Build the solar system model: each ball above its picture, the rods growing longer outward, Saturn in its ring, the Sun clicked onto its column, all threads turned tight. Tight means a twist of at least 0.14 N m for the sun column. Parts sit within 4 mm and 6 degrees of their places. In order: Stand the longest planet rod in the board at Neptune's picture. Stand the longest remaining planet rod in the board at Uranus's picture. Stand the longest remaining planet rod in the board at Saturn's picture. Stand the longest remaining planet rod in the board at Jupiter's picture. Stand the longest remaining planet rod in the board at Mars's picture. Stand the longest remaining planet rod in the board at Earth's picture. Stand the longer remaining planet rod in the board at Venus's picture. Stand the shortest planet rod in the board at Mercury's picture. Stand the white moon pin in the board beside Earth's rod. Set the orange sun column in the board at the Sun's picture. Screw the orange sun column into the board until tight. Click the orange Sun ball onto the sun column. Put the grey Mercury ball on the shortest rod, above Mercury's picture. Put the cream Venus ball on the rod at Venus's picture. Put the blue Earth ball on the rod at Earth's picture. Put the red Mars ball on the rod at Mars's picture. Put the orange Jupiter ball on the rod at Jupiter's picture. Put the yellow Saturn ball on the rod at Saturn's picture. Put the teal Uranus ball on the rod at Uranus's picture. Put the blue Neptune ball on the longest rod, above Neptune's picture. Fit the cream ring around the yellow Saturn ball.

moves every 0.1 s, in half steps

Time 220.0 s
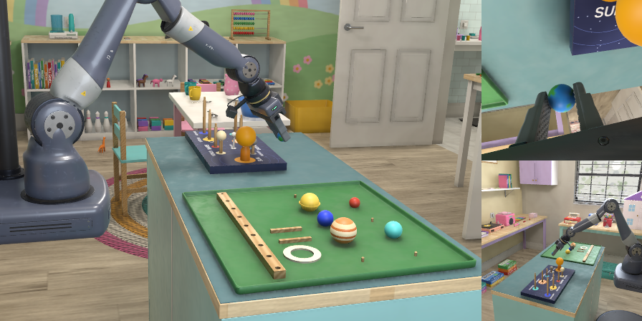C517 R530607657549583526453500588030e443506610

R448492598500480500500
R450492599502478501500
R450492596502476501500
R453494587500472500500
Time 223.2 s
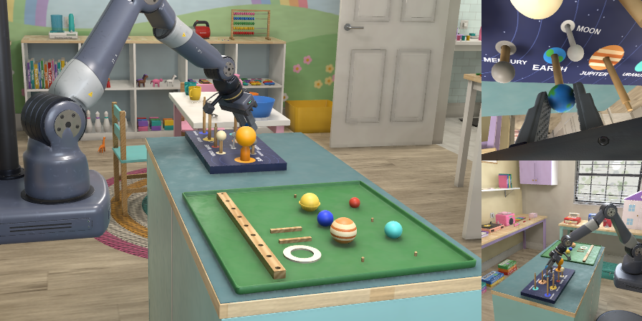C517 R509613699539583540428500570030e439513627

hold
R498498499500500500514
hold
hold
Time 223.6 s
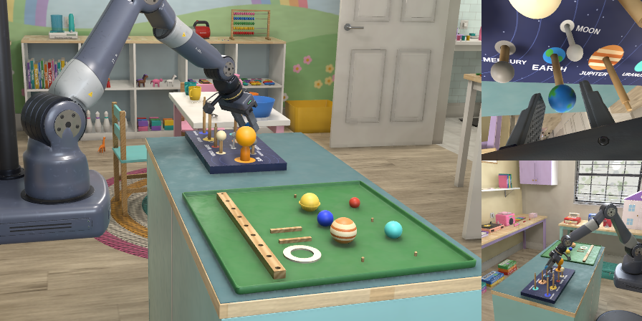C517 R509612700539583540428500570044e439513628

R499498497
R499492497
R499484497
R499472497
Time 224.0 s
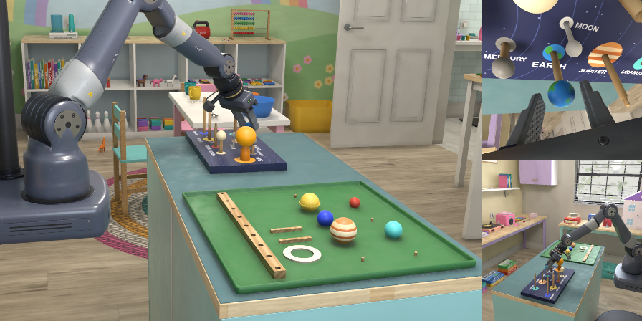C517 R509611699539583540428500570044e439512627

R499460497
R506458487
R515464469
R528476449500504500500
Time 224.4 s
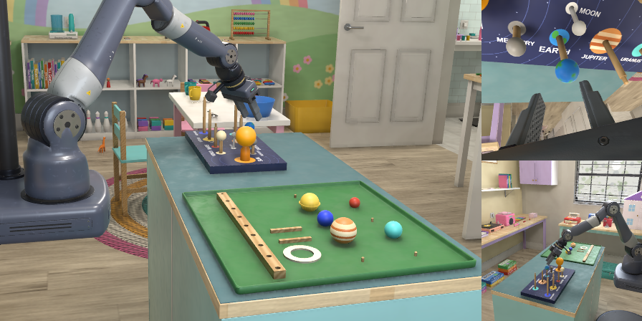C517 R512603695539583540428500570044e437509623

R539492432498510503500
R548502419494516506500
R553508408493524507500
R556514403493526507500
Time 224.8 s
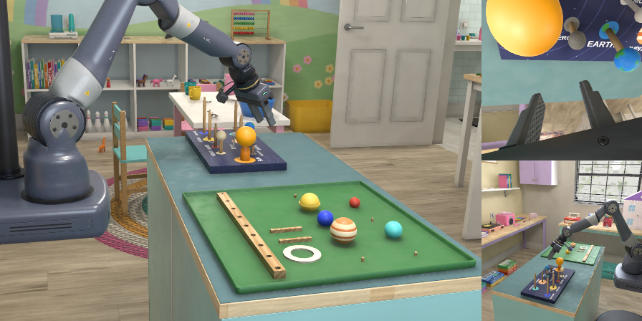C517 R522604677540586531439500579044e440508617

R557516401496524507500
R557516401496520507500
R557516398496520507500
R558516399496520507500
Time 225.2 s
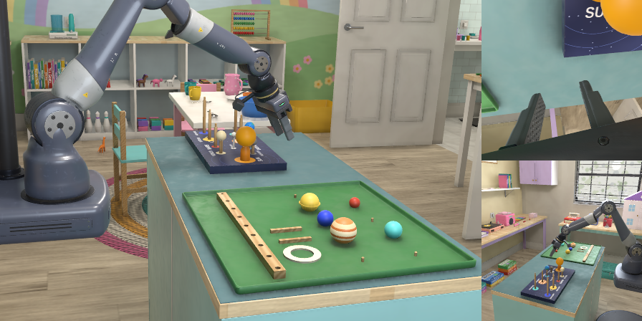C517 R534608656539589522452499588044e447510611

R558514399497520505500
R555516400496520507500
R555514400496522507500
R557516401496520507500
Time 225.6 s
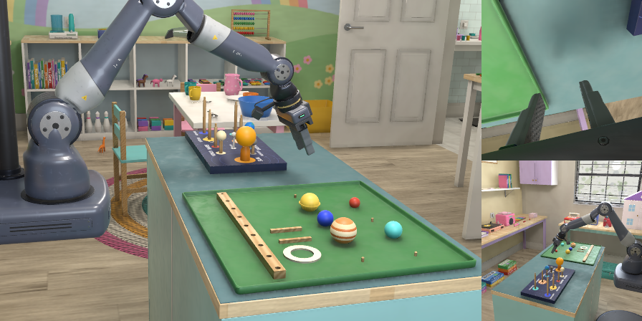C517 R547611634537592514466500594044e455513605

R557516401497520505500
R555516400498520506500
R555516400497520508500
R553514403497524508500
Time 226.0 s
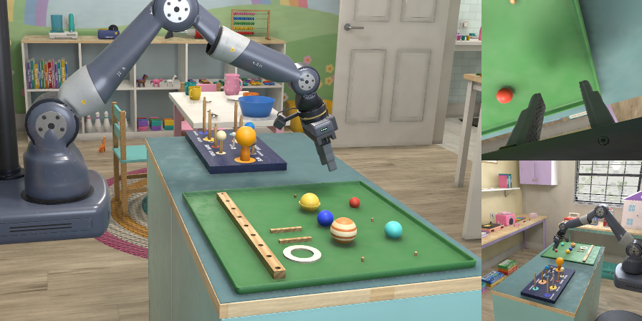C517 R559615613533594507481500598044e464520597

R548516412498528511500
R545516417499524509500
R542520425499514504500
R532520440499506502500
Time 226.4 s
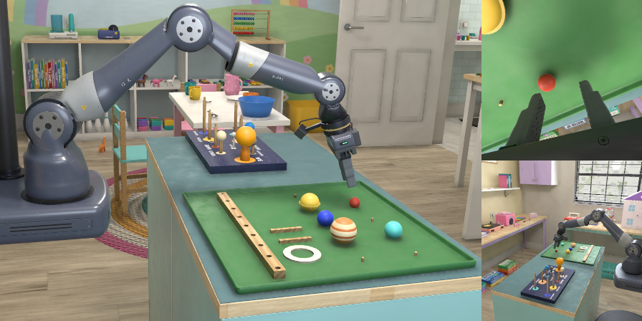C517 R569619595529596502495499600044e473530591

R522522459
R510516480
hold
R500500500
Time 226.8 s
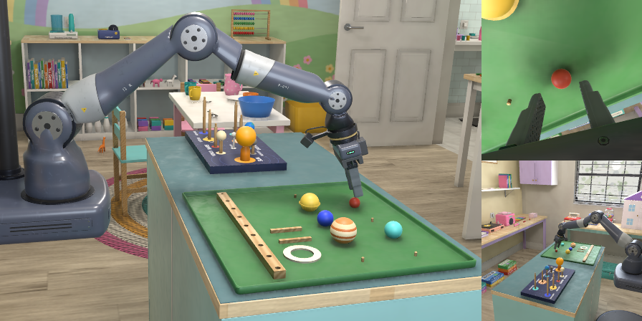C517 R571622592529596502496500600044e476534588

hold
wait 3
R496498502
hold
hold
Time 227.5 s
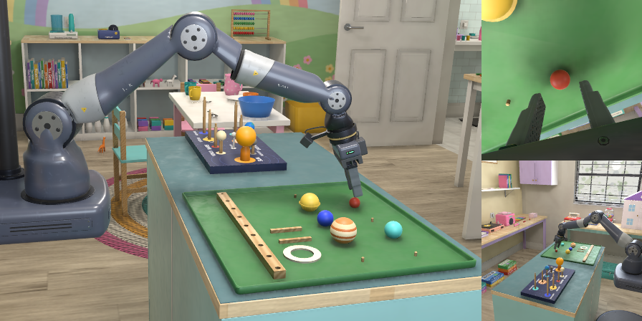C517 R571622592529596501496500600044e476534588

hold
R500514500
R500530500
R500534500
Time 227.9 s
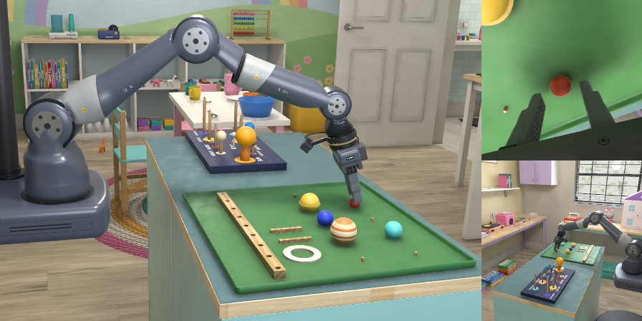C517 R571627592529596501496500600044e477535588

R500528500
R497518501
R497510501
hold
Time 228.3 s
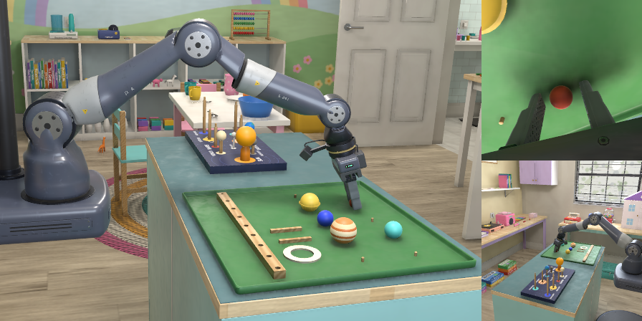C517 R571631592529596501496500600044e478537588

hold
R498498499500500500460
R498498499500500500460
R498498499500500500460
R498498499500500500465
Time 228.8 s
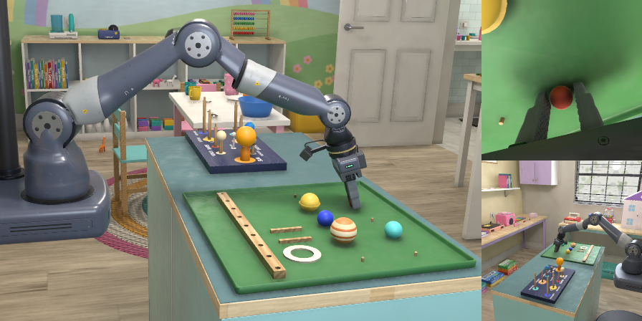C517 R571631592529596501496500600026e478538588

hold
hold
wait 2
R498492499
R498484499
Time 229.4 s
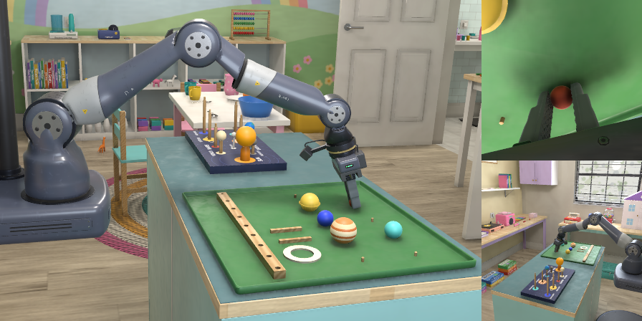C517 R571630592529596501496500600025e478537588

R498474499
R496464502
R488454511
R475448527
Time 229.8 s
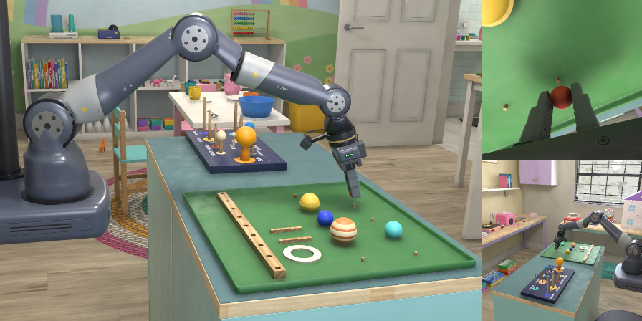C517 R570623593529596501496500600025e475533589

R458448549
R443450566500496500500
R439460572500482500500
R439470572500470500500
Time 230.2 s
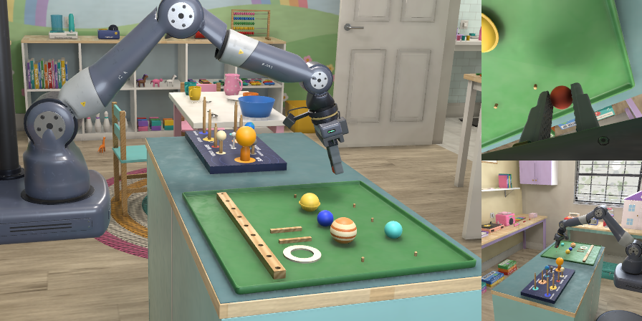C517 R560613606529596503490500599025e466522594

R435474577500470500500
R432474582502474501500
R428474585502478501500
R428476582500480500500
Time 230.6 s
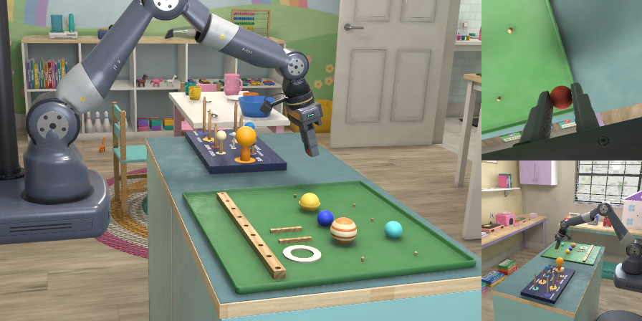C517 R545608624528596509470500595025e456513600

R429476583500480500500
R428474585501478503500
R428474585501478503500
R428476582500480500500
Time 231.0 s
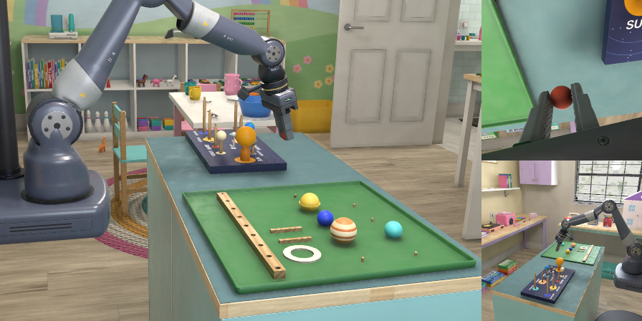C517 R531603643525596513456500590025e446507606

R427476584500480500500
R429474583502480501500
R429476583502480501500
R428478582500478500500
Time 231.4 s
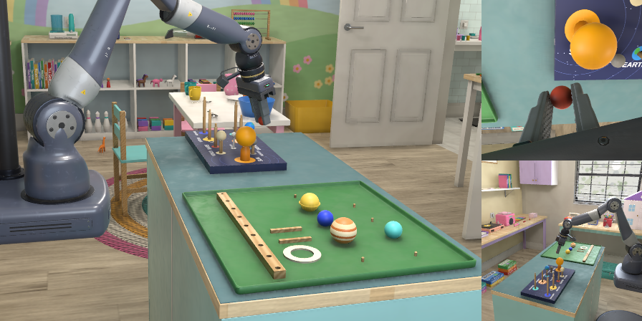C517 R515598661523596516443500582025e438504611

R427478584500474500500
R429480583502472501500
R432486580502468501500
R436492573500466500500
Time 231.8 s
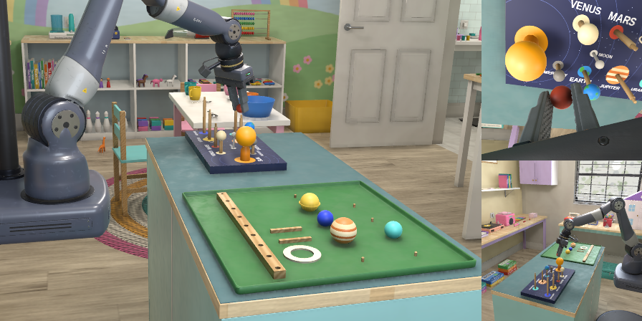C517 R502594678520596520429500570025e432503616

R434500576500476500500
R433510578
R440528566502498501500
R456544550
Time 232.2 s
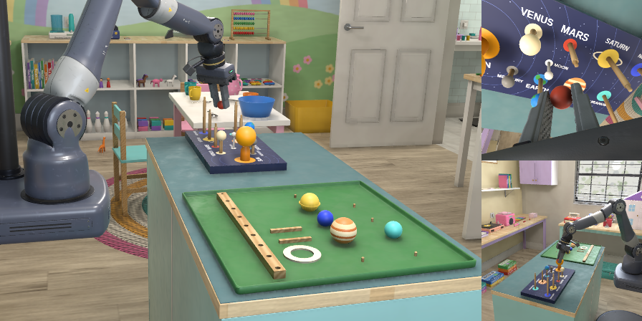C517 R488595695517596522420500560025e429505623

R475546527
R492536509
R498518499
hold
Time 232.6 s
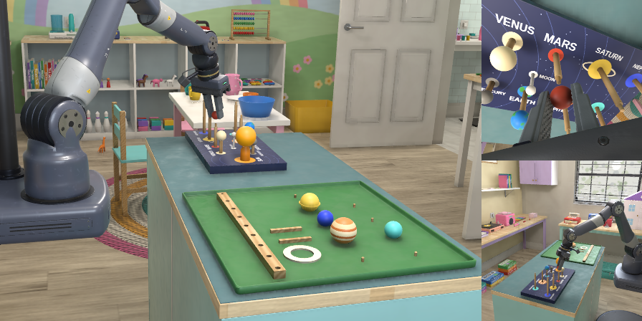C517 R484605700517596523420500560025e429508627

hold
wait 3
R501498496
hold
hold
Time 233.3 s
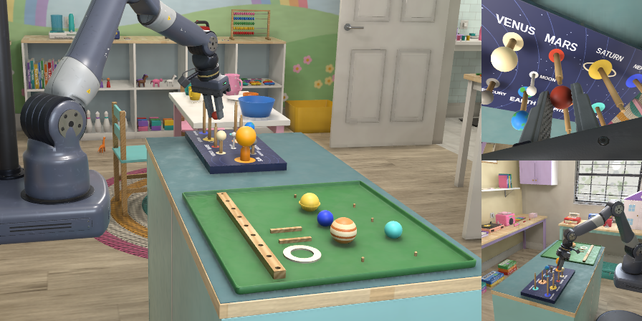C517 R484605700517596523420500560025e429507627

hold
R501500498
R501504498
R499508497
R499510497
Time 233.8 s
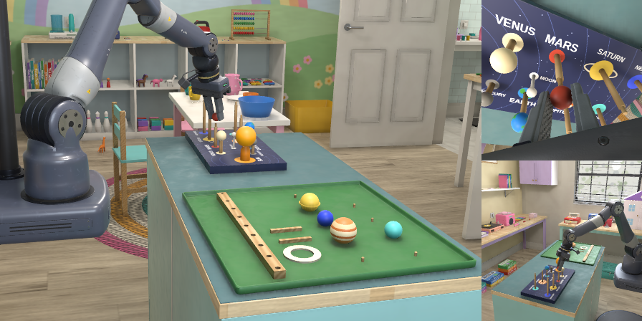C517 R484606700517596523420500560025e430508627

R499510497
R499510497
R499508497
R498508499
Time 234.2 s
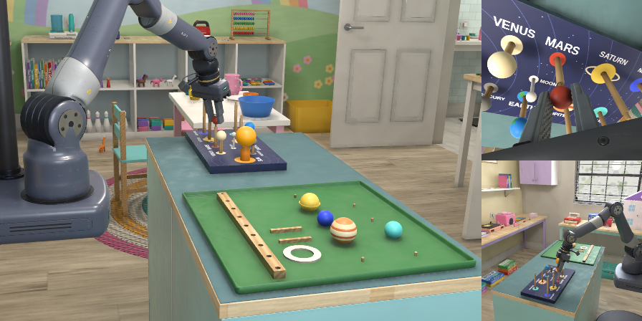C517 R484608700517596523420500560025e430509628

R498508499
R499510497
R499506497
hold
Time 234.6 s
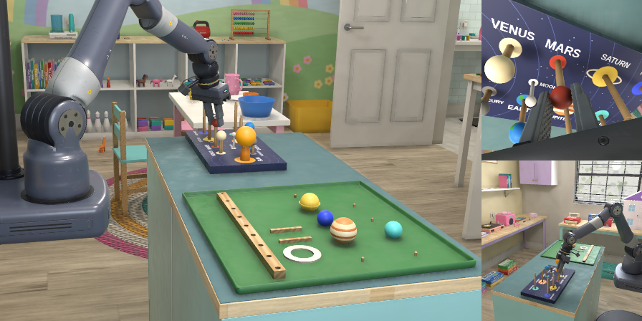C517 R484610700517596523420500560025e431509629

hold
R499498497500500500515
hold
hold
hold
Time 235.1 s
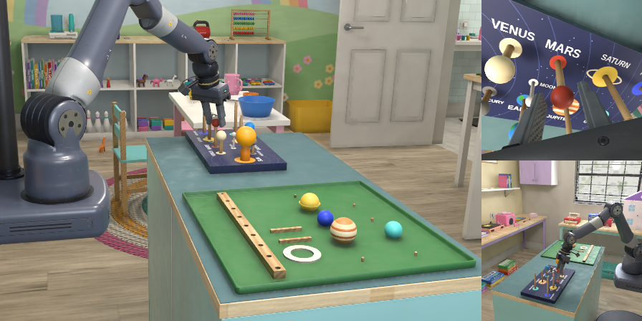C517 R484610700517596523420500560040e431509629

R500494500
R500484500
R499472497
R499460497
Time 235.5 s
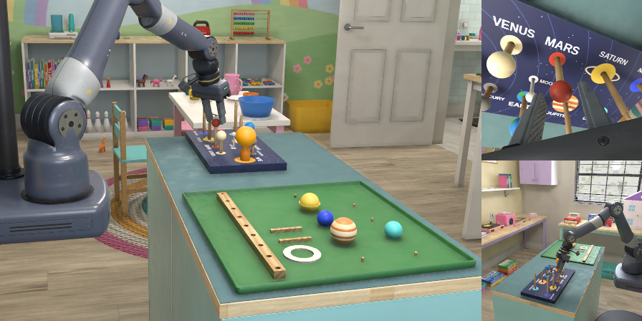C517 R484607700517596523420500560040e430508628

R503454488
R512452470
R524458444
R537474421500502500500
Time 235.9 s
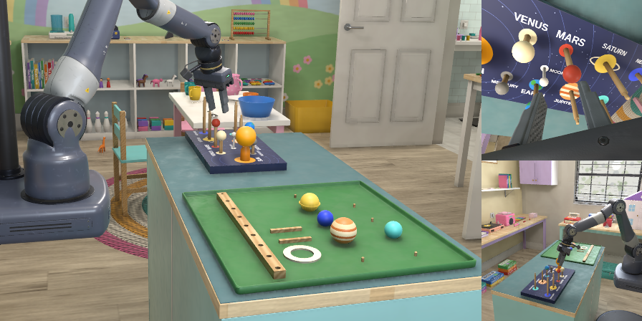C517 R487598694517596523420500560040e428504621

R538490415500512500503
R538496420500526500500
R538502420500532500506
R543506411500530500500
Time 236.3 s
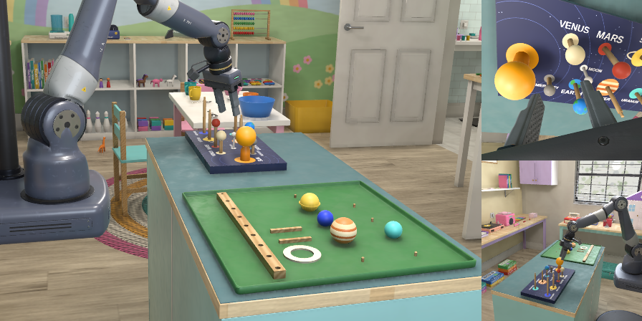C517 R495597676520596521430499571046e429501613

R547508402498526499500
R547510399498524499500
R545510401500522500504
R545508401500520500500
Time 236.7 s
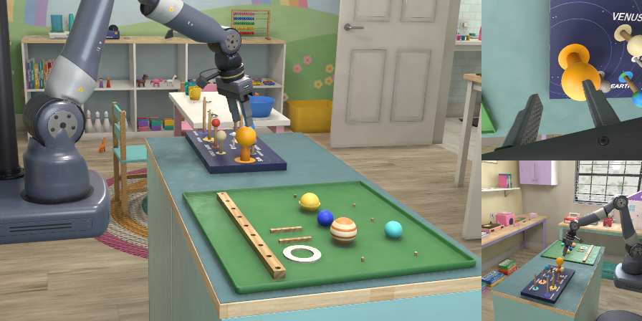C517 R505599655523596516444499583050e430499606

R547510399498522499500
R547510399498522499500
R547510399500522500504
R545510401500522500500
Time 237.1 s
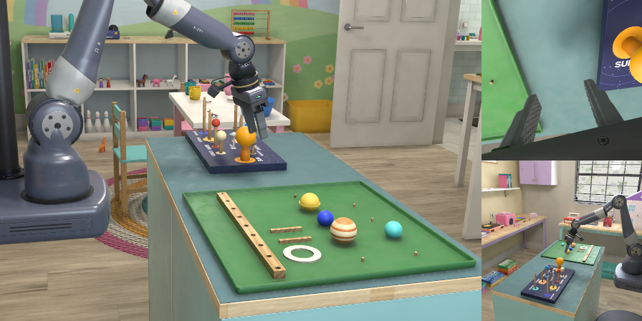C517 R515601633526596512458499591054e434499599

R547510399498522499500
R545510401498520499500
R545510401500522500504
R545510401500522500500
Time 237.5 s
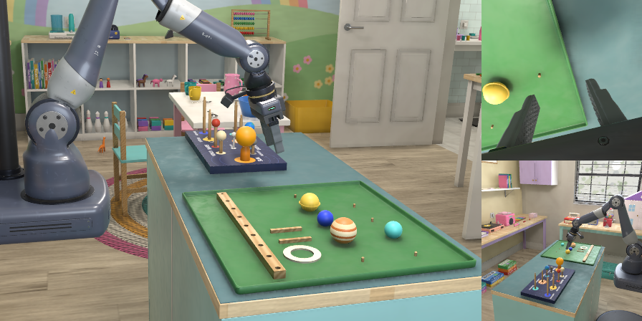C517 R525604611527596508474499597058e439501593

R544510402498522499500
R544510402498522499500
R547510399499522497504
R545510401501520498500
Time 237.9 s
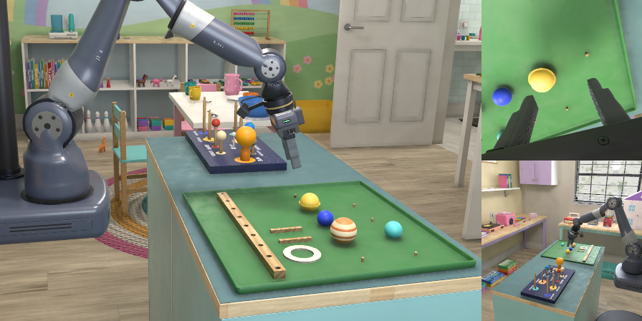C517 R535606590529596503490500599062e446505586

R544510400500522500500
R543510401498522499500
R544508400498522499505
R544508402500522500500
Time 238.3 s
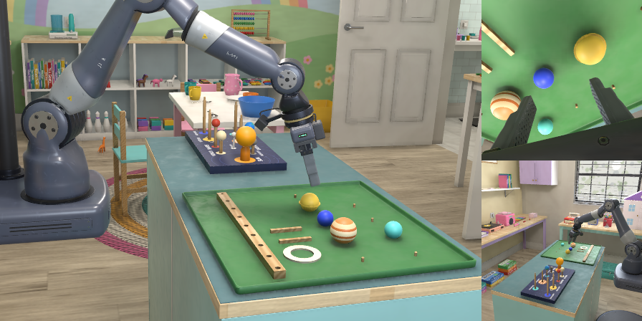C517 R544609568529596499506500600067e454510578

R541510407500526500503
R535510420498530499500
R530510429498524499500
R531514430498512499500
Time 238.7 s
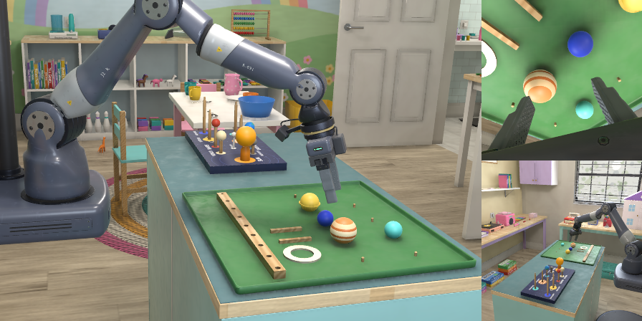C517 R552611550528596493525500597070e462518571

R528518439
R516520460
R506516480
hold
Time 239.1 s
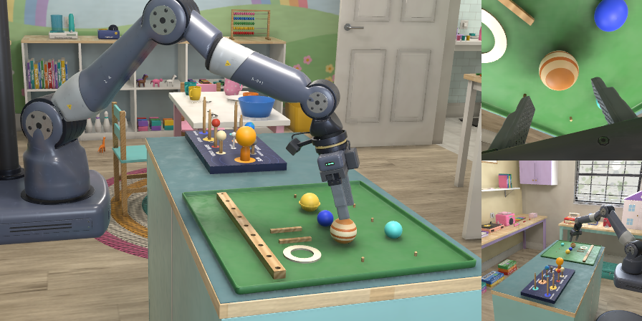C517 R557615540528596492527500596070e466524566

hold
hold
R499498502
hold
R498500503
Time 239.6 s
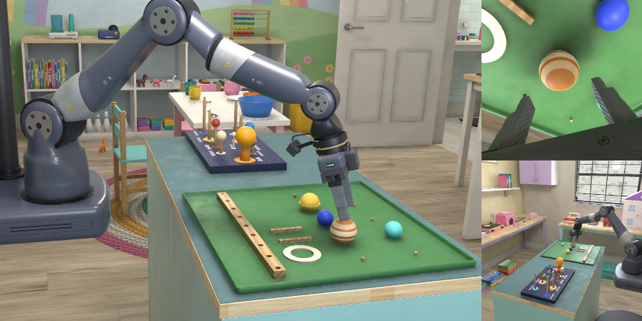C517 R557616540528596492527500596070e466524566

hold
hold
hold
R497512501
R497526501
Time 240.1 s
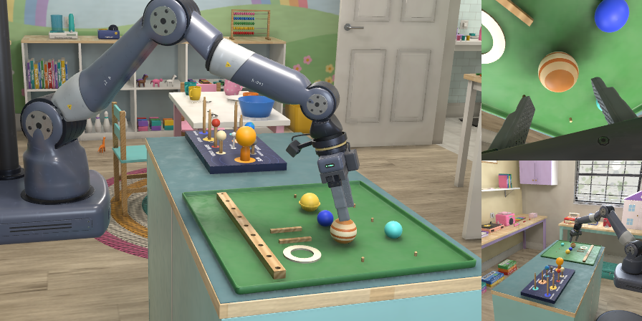C517 R556617541528596492527500596070e466524566

R497540501
R497542501
R497538501
R498526499
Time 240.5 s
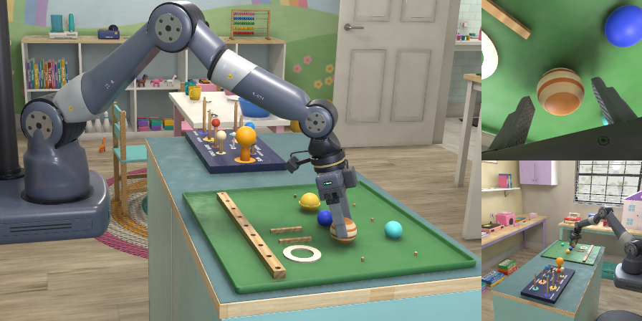C517 R556626541528596492527500596070e469528565

R498516499
R497510501
hold
hold
